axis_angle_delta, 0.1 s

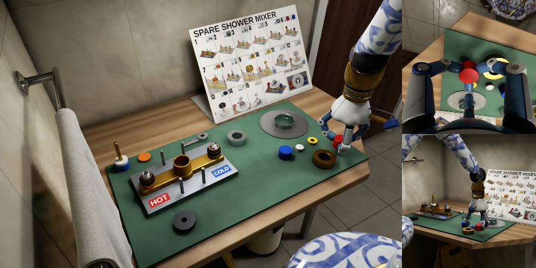R 409 -271 42, 1 -1 -100, 29 96 0, 29, tips 0 -23 132, 20 11 132, -19 11 132. Camera 76 300 566, 69 -34 -64, -48 -87 -6

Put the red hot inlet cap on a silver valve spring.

position: 1.6 4.8 1.6; rotation: 0.00 0.00 1.00 5.5; gripper: 1.4; thumb: 0.0 0.7 -0.3; index: -1.0 -0.5 -0.5; middle: 0.9 -0.6 -0.5
